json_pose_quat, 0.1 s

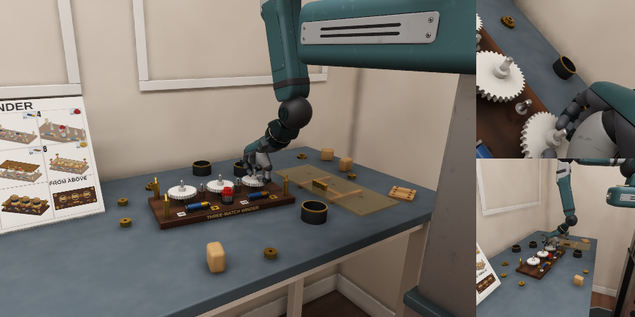R 460 27 47, 5 -3 -100, 100 8 5, 16, tips 17 24 106, 17 68 107, 7 44 72. Base. Camera -250 527 385, 81 -50 -31, -53 -85 1
{"arm": {"position": [0.460, 0.027, 0.047], "rotation": [0.030, 0.680, 0.733, 0.008], "gripper": 0.016, "thumb": [0.017, 0.024, 0.106], "index": [0.017, 0.068, 0.107], "middle": [0.007, 0.044, 0.072]}, "base": [0.000, 0.000, 0.000]}

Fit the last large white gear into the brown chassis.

{"arm": {"rotation": [0.030, 0.680, 0.733, 0.009], "thumb": [0.017, 0.025, 0.106], "index": [0.017, 0.067, 0.108], "middle": [0.006, 0.044, 0.074]}}
